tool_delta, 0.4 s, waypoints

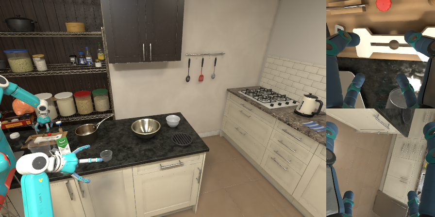R -320 543 549, 46 61 64, 87 -45 -19, 126, tips 0 -73 123, 72 0 123, 0 72 123, -72 0 123. L -940 756 1140, -26 96 6, 56 10 82, 77, tips 0 48 123, 43 0 123, 0 -43 123, -43 0 123. Base. Camera 886, 1 44 90, 100 -1 0

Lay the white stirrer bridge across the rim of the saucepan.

R500500500 L480499532491472492507t500501500i507500500m500493500r493500500 B500500500
